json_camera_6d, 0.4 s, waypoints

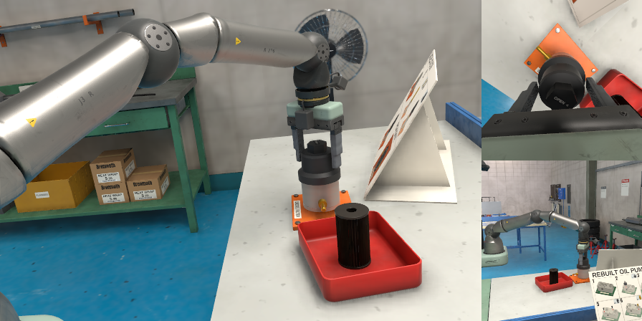R 164 -5 987, 13 94 33, 70 15 -69, 82. Base. Camera 1315, -13 -94 -33
{"arm": {"position": [0.164, -0.005, 0.987], "rotation": [0.698, -0.322, 0.640, 0.704, 0.146, -0.695], "gripper": 0.082}, "base": [0.000, 0.000, 0.000]}

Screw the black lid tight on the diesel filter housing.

{"arm": {"position": [0.164, -0.003, 0.987], "rotation": [0.172, -0.347, 0.922, 0.977, -0.062, -0.206], "gripper": 0.082}, "base": [0.000, 0.000, 0.000]}
